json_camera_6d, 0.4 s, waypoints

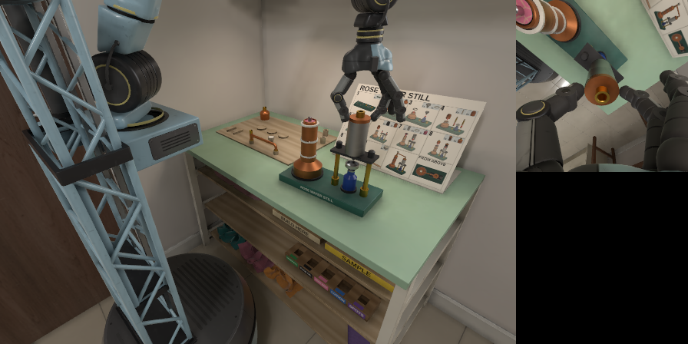R 280 -159 725, 8 86 51, 99 -4 -9, 55, tips 0 -40 176, 30 95 176, 0 38 178, -30 95 176. Base. Camera 1285, -5 -85 -52
{"arm": {"position": [0.280, -0.159, 0.725], "rotation": [0.062, -0.510, 0.858, 0.995, -0.037, -0.093], "gripper": 0.055, "thumb": [0.000, -0.040, 0.176], "index": [0.030, 0.095, 0.176], "middle": [0.000, 0.038, 0.178], "ring": [-0.030, 0.095, 0.176]}, "base": [0.000, 0.000, 0.000]}

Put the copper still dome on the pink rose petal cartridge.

{"arm": {"position": [0.278, -0.185, 0.709], "rotation": [0.062, -0.510, 0.858, 0.995, -0.037, -0.093], "gripper": 0.070, "thumb": [0.000, -0.049, 0.176], "index": [0.030, 0.121, 0.160], "middle": [0.000, 0.046, 0.178], "ring": [-0.030, 0.119, 0.161]}, "base": [0.000, 0.000, 0.000]}
